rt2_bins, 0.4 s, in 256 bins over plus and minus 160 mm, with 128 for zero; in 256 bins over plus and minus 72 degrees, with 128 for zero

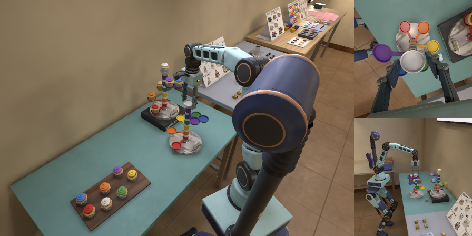R 543 -31 314, 0 0 -100, 99 17 0, 64. Base. Camera -244 498 996, 66 -39 -64, -48 -88 4

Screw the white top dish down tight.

0 128 128 128 128 128 131 161 128 128 128
